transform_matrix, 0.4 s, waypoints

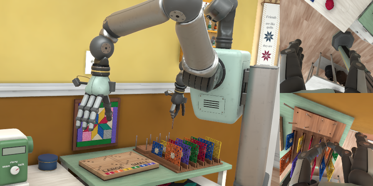R 411 -572 226, 16 -12 -98, -15 -98 9, 1, tips 0 -11 144, 23 82 143, 0 8 146, -23 81 144. L 341 443 383, 0 0 -100, 0 -100 0, 126, tips 0 76 145, 23 -74 147, 0 -74 147, -23 -74 147. Base. Camera -208 1371 635, 40 -91 -14, -91 -41 8
right matrix: 0.975 -0.154 0.163 0.411 -0.136 -0.984 -0.116 -0.572 0.178 0.091 -0.980 0.226; gripper: 0.001; thumb: 0.000 -0.011 0.144; index: 0.023 0.082 0.143; middle: 0.000 0.008 0.146; ring: -0.023 0.081 0.144
left matrix: 1.000 0.000 -0.002 0.341 0.000 -1.000 0.000 0.443 -0.002 0.000 -1.000 0.383; gripper: 0.126; thumb: 0.000 0.076 0.145; index: 0.023 -0.074 0.147; middle: 0.000 -0.074 0.147; ring: -0.023 -0.074 0.147
base: 0.000 0.000 0.000

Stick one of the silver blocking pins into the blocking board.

right matrix: 0.984 -0.057 0.171 0.439 -0.040 -0.994 -0.103 -0.478 0.175 0.095 -0.980 0.215; thumb: 0.000 -0.004 0.141; index: 0.023 0.079 0.145; middle: 0.000 -0.003 0.142; ring: -0.023 0.078 0.145
left matrix: 1.000 0.000 0.000 0.341 0.000 -1.000 -0.001 0.444 0.000 0.001 -1.000 0.383
